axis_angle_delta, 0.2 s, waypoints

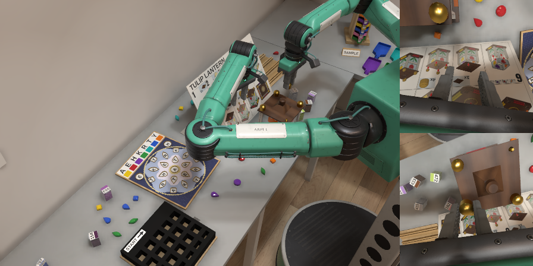R 418 114 238, -1 -1 -100, -20 98 0, 22. L 504 275 183, 0 1 -100, -7 100 1, 40. Base. Camera -318 1025 1176, 56 -39 -73, -58 -82 -1

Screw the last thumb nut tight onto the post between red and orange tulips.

right position: -3.6 3.5 0.5; rotation: -0.01 0.00 1.00 14.7; gripper: 0.0
left position: 0.0 0.0 0.0
base: 0.0 0.0 0.0
